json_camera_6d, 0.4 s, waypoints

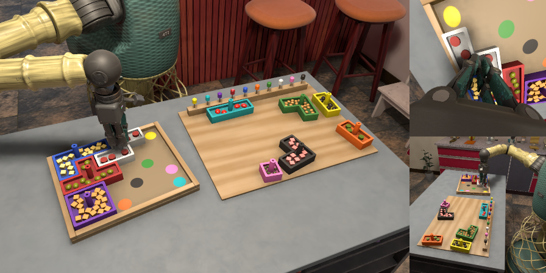R -245 5 971, -2 72 69, -6 69 -72, 10. Base. Camera 748, 2 -73 -69
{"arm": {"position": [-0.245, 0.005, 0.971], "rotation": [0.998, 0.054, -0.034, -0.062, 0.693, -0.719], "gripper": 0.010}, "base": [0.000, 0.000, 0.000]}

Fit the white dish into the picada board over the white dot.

{"arm": {"position": [-0.245, 0.005, 0.971], "rotation": [0.998, 0.054, -0.035, -0.063, 0.693, -0.718], "gripper": 0.032}, "base": [0.000, 0.000, 0.000]}
